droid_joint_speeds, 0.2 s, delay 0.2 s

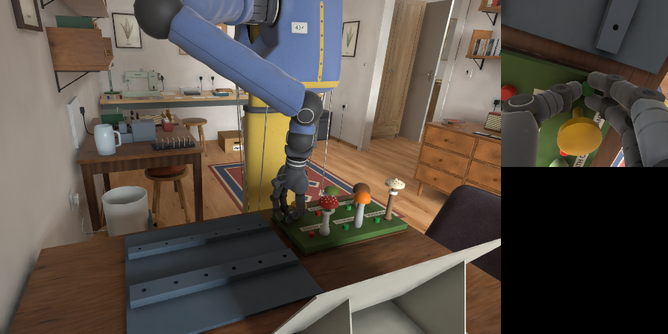R joints 81 47 -117 110 -64 -13 -43, 579 -291 804, -11 -2 -99, -96 -25 11, 3, tips 0 -14 176, 15 13 178, -15 11 178. Torso joints 853. Base. Camera 1310 -721 1293, -86 35 -36, 37 93 3

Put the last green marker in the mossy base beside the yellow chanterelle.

[0.00, 0.00, 0.00, 0.00, 0.00, 0.00, 0.00, 1.00, 0.000, -0.011, 0.005, 0.000, 0.010, 0.005, 0.000, 0.008, 0.001, 0.000, 0.000, 0.000, 0.00]
